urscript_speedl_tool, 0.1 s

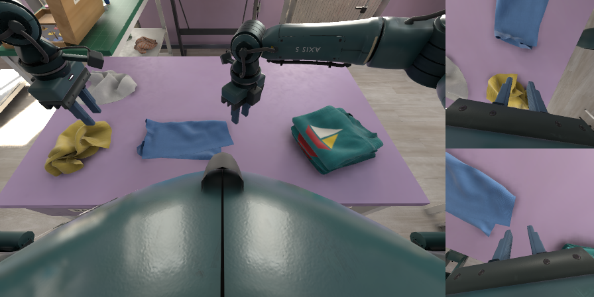R 51 398 371, 0 100 0, 71 0 70, 32. L -326 336 316, 1 100 0, 0 0 -100, 31. Base. Head 0 57. Camera 1312, 0 84 54, 100 0 0

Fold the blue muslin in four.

speedl(in_tool([0.014, -0.035, 0.036, 0.01, 0.00, -0.68]), a=5) # right
rq_move(180) # right
speedl(in_tool([0.098, 0.017, 0.056, 0.00, 0.00, 0.00]), a=5) # left
rq_move(183) # left
set_base([0.000, 0.000, 0.00])
set_head([0.00, 0.00])
